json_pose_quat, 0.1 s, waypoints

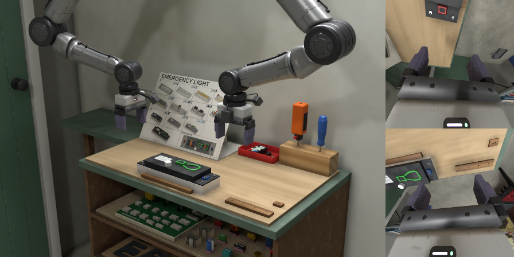R 69 -219 202, 0 0 -100, -9 -100 1, 94. L 46 172 187, 0 0 -100, -100 10 0, 84. Base. Camera -1215 -943 737, 78 53 -33, 56 -83 -1
{"right": {"position": [0.069, -0.219, 0.202], "rotation": [0.003, 0.999, -0.044, -0.002], "gripper": 0.094}, "left": {"position": [0.046, 0.172, 0.187], "rotation": [0.000, -0.671, 0.741, -0.001], "gripper": 0.084}, "base": [0.000, 0.000, 0.000]}

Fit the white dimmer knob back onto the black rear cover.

{"right": {"position": [0.070, -0.219, 0.203], "rotation": [0.001, 0.999, -0.044, -0.001]}, "left": {"position": [0.050, 0.200, 0.199], "rotation": [0.000, -0.675, 0.738, -0.001], "gripper": 0.094}}
